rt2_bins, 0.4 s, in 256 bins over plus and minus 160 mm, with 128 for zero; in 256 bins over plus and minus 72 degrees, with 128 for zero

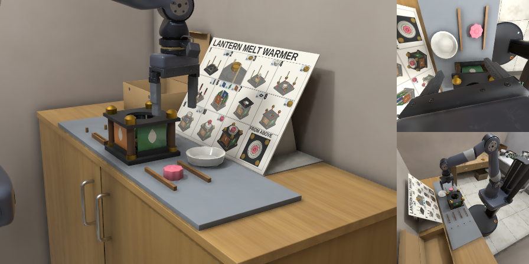R 518 -135 148, -1 0 -100, -97 -22 1, 99. Base. Camera -37 -1075 414, 53 80 -29, 84 -55 1

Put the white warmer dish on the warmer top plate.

0 163 107 94 128 128 202 0 128 128 128
